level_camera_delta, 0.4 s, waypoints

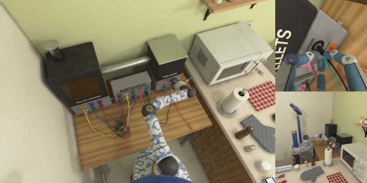R 281 1198 756, -26 65 72, 21 76 -61, 14, tips 0 -16 146, 13 8 146, -13 7 146. Base. Camera 1335, -1 87 49, 100 1 0

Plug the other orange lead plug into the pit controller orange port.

R523474479500524500510t500497500i505503500m496502500 B500500500
